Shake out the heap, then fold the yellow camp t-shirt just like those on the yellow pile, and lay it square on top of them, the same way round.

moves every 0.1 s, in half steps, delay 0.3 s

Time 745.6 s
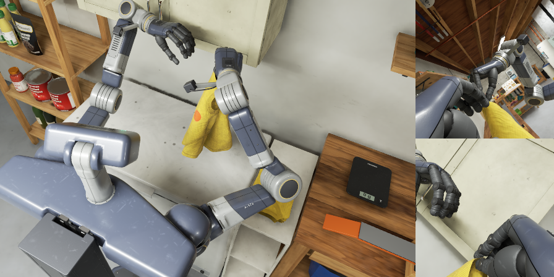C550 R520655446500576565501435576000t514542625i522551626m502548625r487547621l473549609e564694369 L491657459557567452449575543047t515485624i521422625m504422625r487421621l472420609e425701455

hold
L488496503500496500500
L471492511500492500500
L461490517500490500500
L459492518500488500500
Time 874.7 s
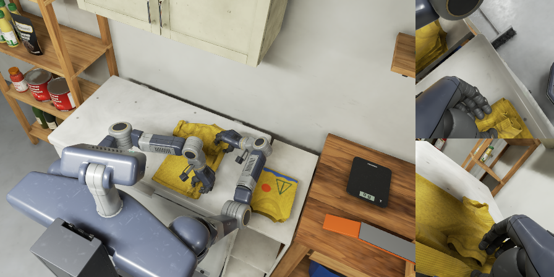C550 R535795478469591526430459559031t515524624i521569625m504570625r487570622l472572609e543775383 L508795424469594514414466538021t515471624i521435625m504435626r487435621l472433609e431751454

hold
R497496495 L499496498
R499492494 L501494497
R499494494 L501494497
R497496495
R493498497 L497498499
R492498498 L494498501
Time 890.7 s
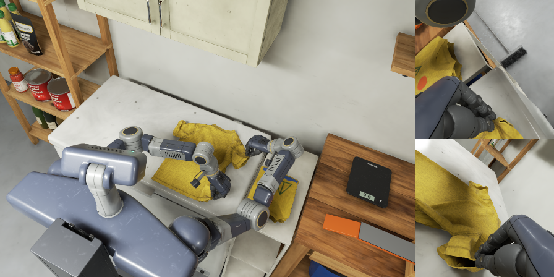C550 R564785461482597516426476562000t515544625i521552626m506547625r487547621l472549610e556763378 L525792412481598509412479543000t514459626i523448626m505448627r487453622l472452609e442751449

R514508503 L501502494
R515508502 L503504493
R514506503 L501504494502500499500
R515508505 L501502494
R515508505 L501502494
R517508504 L502504496
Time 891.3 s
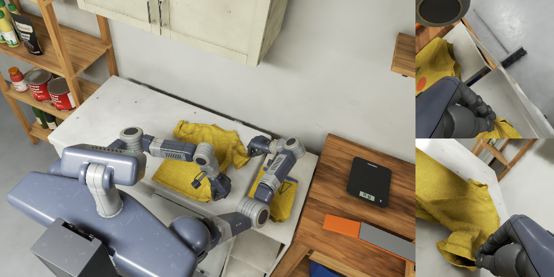C550 R567787461481597516426476562000t515544625i521552626m506547625r487547621l472549610e556761379 L526792412481598509412479543000t514459626i523448626m505448627r487453622l472452609e443751448

R514508503 L502504496
R506504501
R499498498
hold
hold
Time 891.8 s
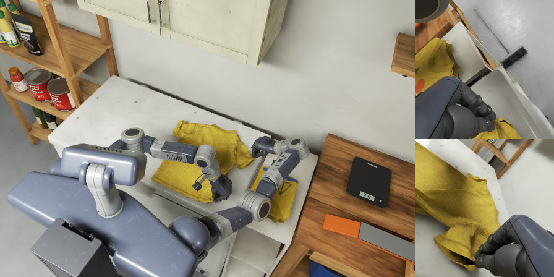C550 R572790463481597516426476562000t515544625i521552626m506547625r487547621l472549610e556754383 L527794411482598509412479543000t514458626i523448626m505448627r487453622l472452609e444752447

hold
hold
R491488501 L496494500499502498500
R485476502 L492488503498502497500
R476466508499500498500 L489484505499500494500
R471458511 L484482505496500490500e475502513
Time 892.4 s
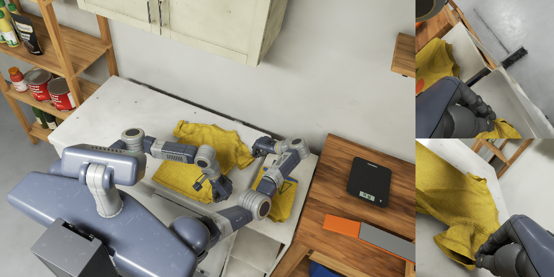C550 R573790463482597516426476562000t515544625i521552626m506547625r487547621l472549610e556754383 L527794411482598509412479543000t514458626i523448626m505448627r487453622l472452609e444752447

R470456512499500498500 L484482508495500492500e473500514
R468462513 L482482509495500492500
R468468513497500499500 L484484508495500492500
R466472514496500498500 L482488509495500492500
R465476515497500495500 L482490509495500492500
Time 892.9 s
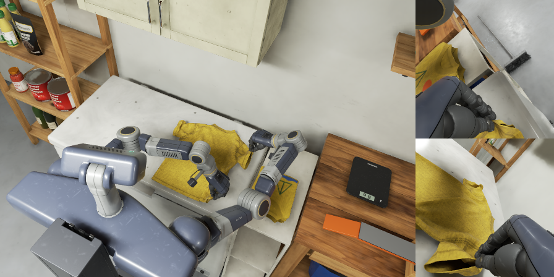C550 R568781466483597515426477563000t515544625i521552626m506547625r487547621l472549610e556753384 L525790412488599507411486544000t514459626i523448626m505448627r487453622l472452609e439752450

R463480516497502495500e495494508 L480492510495500489500
R461482517497502495500 L479492511494500487500
R461484517496502493500 L479494511494500487500
R459486518496500493500 L479494511494500487500
R459488518494500494500 L479494511493500488500
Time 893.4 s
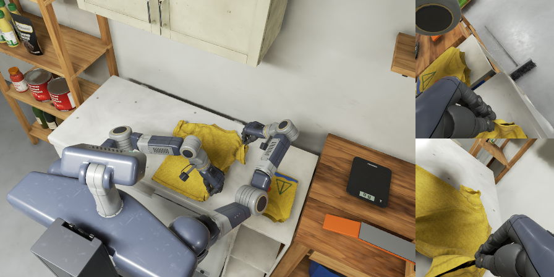C550 R559774470485598512425481564000t515544625i521552626m506547625r487547621l472549610e554752386 L521787415497600502410496544000t514459626i523448626m505448627r487453622l472452609e430756453

R459490518494502494500 L479496511493500488500
R461494517496502493500 L479498511494500487500
R463498516495502492500 L480500510494500487500
R461502517492502491500 L480502510494500487500
R461508517492502491500 L480504510494500487500e459524490
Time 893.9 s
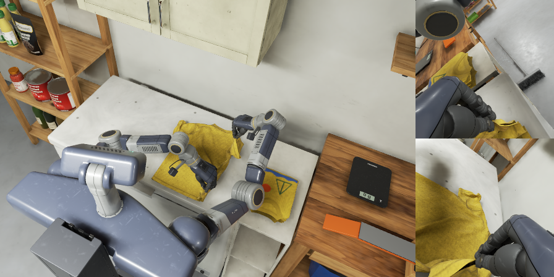C550 R549771476491599507425489565000t515544625i521552626m506547625r487547621l472549610e550750391 L516785418509600495411510544000t514459626i523448626m505449627r487453622l472452609e419763453

R461512517492502491500 L480506510493500488500
R463516516492502491500 L483508511493500488500
R465518515492502491500 L482510509494500487500
R466518514491504489500 L482510509495500489500
R467518511491502489500 L484510508495500489500
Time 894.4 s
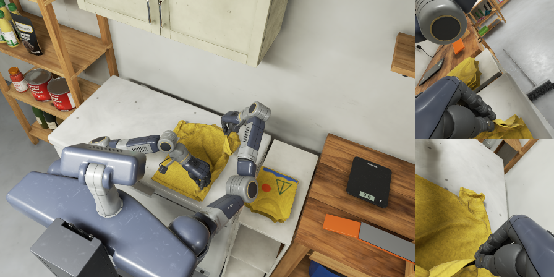C550 R539773481500600500426500567000t515544625i521552626m506547625r487547621l472549610e545748396 L511786421521597489413523543000t514459626i523448626m505449627r487453622l472452609e408771450

R470520512492502491500 L487510506495500489500
R472524512492504491500 L487510506495500489500
R473528510492504491500 L487510506494500490500
R475530509492502491500 L489512505494500490500
R478530507493502493500 L493512504496500490500
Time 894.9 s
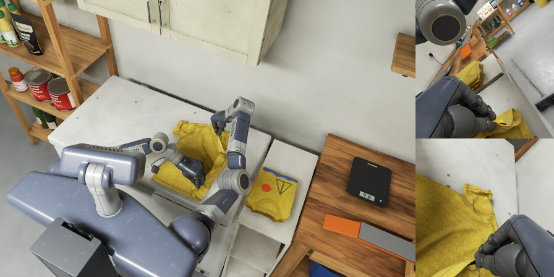C550 R531778485509599491428512568000t515544625i521552626m506547625r487547621l472549610e538746401 L507789423532593484416536541000t514459626i523448626m505449627r487453622l472452609e399780444

R483526506495502492500 L494510501497500492500
R489520502496502493500 L496506500497500495500
R491512501 L496504500498500497500
R496506498499500498500
hold
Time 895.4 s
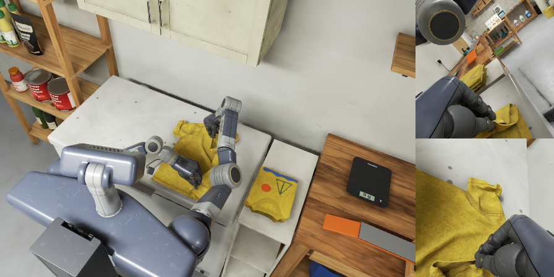C550 R525786488517597483431523569000t515544625i521552626m506547625r487547621l472549610e531745405 L505792425541589480420545539000t514459626i523448626m505449627r487453622l472452609e394787437

hold
hold
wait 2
R501498494
hold
hold
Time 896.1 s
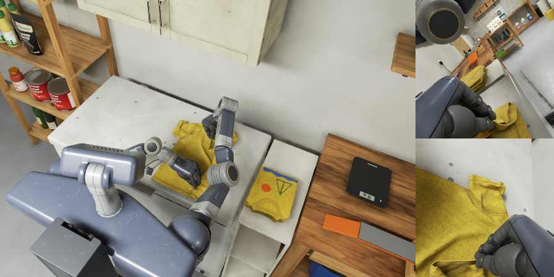C550 R524788488518597482432526569000t515544625i521552626m506547625r487547621l472549610e529745406 L505793425542588479421547539000t514459626i523448626m505449627r487453622l472452609e394788436

hold
R496506500 L494502499
R493510504497500499500 L490504499499500498500
R490512504 L487504498500500496500
R489512505499500498500 L486504497
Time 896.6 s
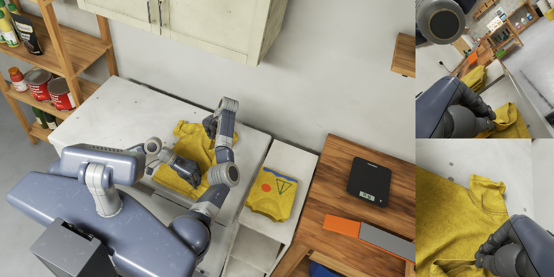C550 R524788488518597482432526569000t515544625i521552626m506547625r487547621l472549610e530745406 L505793425542588479421547539000t514459626i523448626m505449627r487453622l472452609e394788436

R492512505498500497500 L488506496499500498500
R492510505 L489506497
R491512501 L487504498499500498500
R492512498499500498500 L488504500
L494502499499502498500
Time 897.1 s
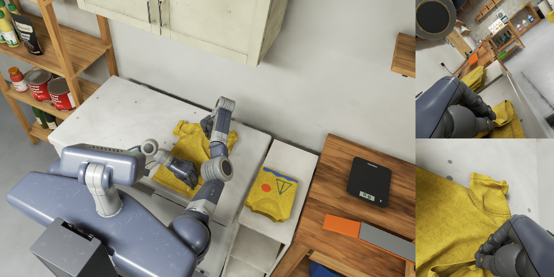C550 R522792490520596480432528568000t515544625i521552626m506547625r487547621l472549610e524741409 L502794425544587479422549539000t514459626i523448626m505449627r487453622l472452609e391790432

R496498498502500499500
L501500497500500500500
R500500493
hold
hold
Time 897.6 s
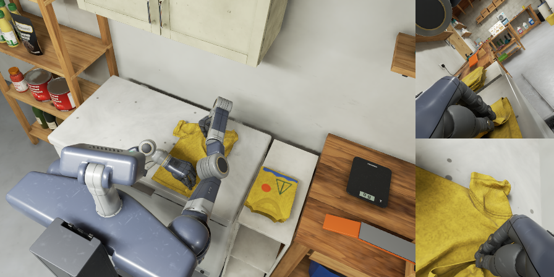C550 R520794491521596480433529568000t515544625i521552626m506547625r487547621l472549610e520739410 L500795425545586477423550539000t514459626i523448626m505449627r487453622l472452609e389792430

L499498498
hold
R499498498502502503500 L497498499
R499496506506506506500 L494500499
R498496508508506509500 L493500497
R499498506508506509500 L492498495
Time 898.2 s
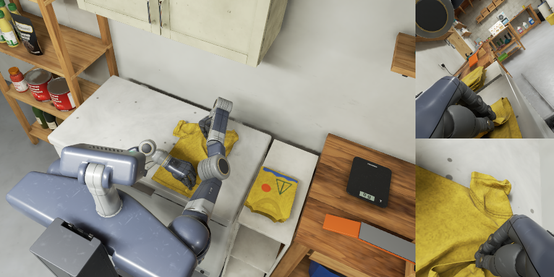C550 R521794491520596480433529568000t515544625i521552626m506547625r487547621l472549610e521741410 L500795425545587478423550539000t514459626i523448626m505449627r487453622l472452609e389792429

R499500506510508508500 L492498498
R499498506511508510500 L492498498500498500500e491496501
R498498504510506508500 L494498499
hold
L499500498
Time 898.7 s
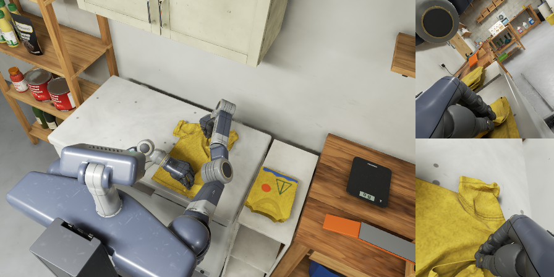C550 R520794494512598486435518574000t515544625i521552626m506547625r487547621l472549610e524744408 L498795426545587478422550538000t514459626i523448626m505449627r487453622l472452609e388792428

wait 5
L501500497
hold
hold
hold
R500496496t504529486i499482492m499493496r500502501l500502500 L499498498t505468486i496518492m499509495r500498500l500498500
Rt502510495i500496498m499504499r500511501l499509501 L499496498t503487494i498504497m499498497r500489501l499490501
R500496496t501487500i501512500m499520502r499516501l498521501 L499496498t501509498i499488499m499487499r500478502l499478501
R500496496t501481500i501516500m500518501r500517500l500520500 L499496498t502517499i499483499m500484499r500481500l501479500
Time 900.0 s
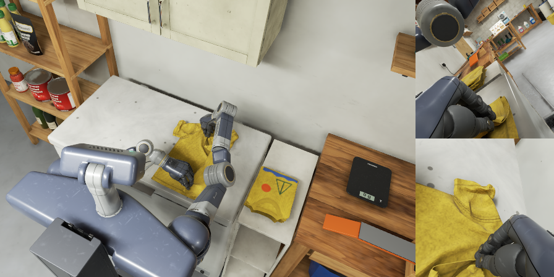C550 R520794495509599489436514576000t515544625i521552626m506547625r487547621l472549610e526747407 L497795425545587478422550538000t514459626i523448626m505449627r487453622l472452609e387792428

Rt501477500i500517499m500513500r501510499l501515499 L499496498t502522499i498482499m500483500r501487499
R501496497m500508499r501509499l502505499 L499496498t501515500i499489500m500491500
Rt500494499i500504499l501502499 L499496498t500505500i499497500
R498494497t500499500i500501500 L499496498
R495490496 L497492499501500502500m500501500
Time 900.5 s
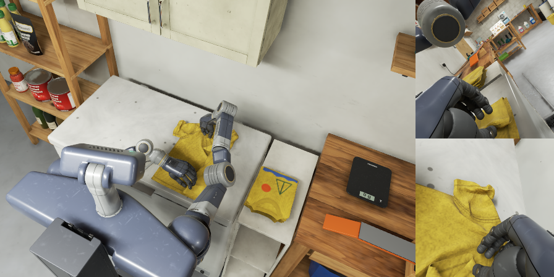C550 R520794495509599489436514576021t515529625i521566626m504565626r487565622l472570610e527747407 L497794426545586478422550538024t515472624i522433625m504433625r487432622l472429610e387792429

R494482499501500502500l500501500 L493486500
R494472499 L489478502502500503500
R494466499504500502500 L485472507502500503500
R495466496 L482472509502500503500
R499470494504500502500 L479472511503498505500
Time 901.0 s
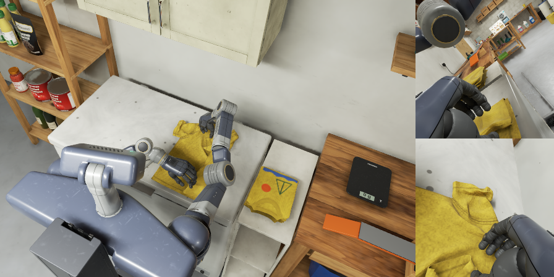C550 R519791496508599489436514576032t515523624i521570625m504570626r487570621l472572609e526745407 L496793426544587478422549538032t515477624i521430625m504430625r488430622l473428609e387791430

R500470486505496504500e522502491 L476470515504492507500
R501472476505494504500 L470470521503488508500
R504472465505492504500 L466470528504488510500
R503472456503492505500 L463470535504488510500
R502474447503492505500 L463468539504486510500e474468519
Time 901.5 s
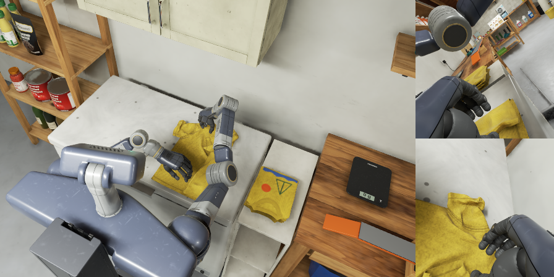C550 R518783495506600493435509575031t515523624i521570625m504570626r487570621l472572609e529745406 L491785430541589482419545537032t515477624i521430625m504430625r488430622l473428609e384786434

R499476442503492505500 L462470545504486510500e474464519
R495480442503492505500 L463474547504486510500e477468516
R490482445503492505500 L465478546504486510500e481470514
R484486448502492503500 L469480548503486508500
R479490452502490503500 L472482550503488508500
